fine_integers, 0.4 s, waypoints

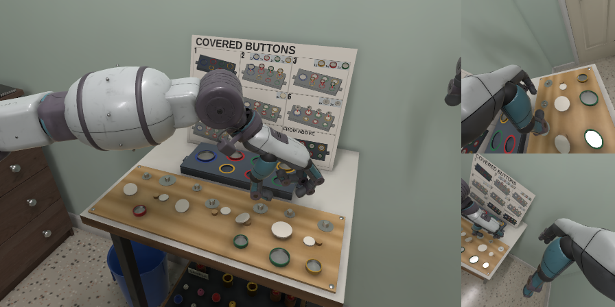R 663 -413 326, 0 0 -100, 100 0 0, 119, tips 21 -14 152, 30 130 154, 6 130 155. L 782 -196 48, 2 -4 -100, -41 91 -4, 28, tips 25 -25 134, 25 -91 135, 9 -54 93. Camera 283 -259 486, 78 28 -55, 34 -94 -1
66281,-41278,32558,-22216,-22207,-20,11900,2126,-1355,15192,2996,12955,15362,572,13024,15453,78162,-19557,4850,-6621,30601,-683,2767,2454,-2479,13375,2495,-9142,13514,886,-5431,9268

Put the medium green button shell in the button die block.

66290,-41286,32532,-22220,-22212,-3,11900,2124,-1353,15192,2996,12954,15362,572,13023,15453,67994,-21137,3835,-8313,30212,-635,2726,2460,-2471,13375,2503,-9079,13508,887,-5437,9293
